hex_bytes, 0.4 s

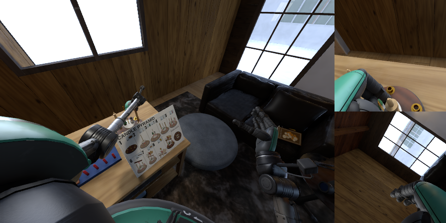R 304 301 297, -46 -16 87, 89 -10 45, 96, tips 15 -12 123, 21 106 124, 4 106 125, -13 107 122, -28 104 102. L -250 572 635, 7 94 34, 98 0 -20, 4, tips 16 -32 124, 16 -58 126, 6 -45 63, -10 -43 56, -22 -42 50. Base. Head 22 43. Camera 766, 0 68 73, 100 0 0

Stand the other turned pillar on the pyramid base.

8008008008008008000008008008008008008008008008008008008008008008007E17E984084780E81BFFF800800800800800800800800800800800800800800800800800800800800
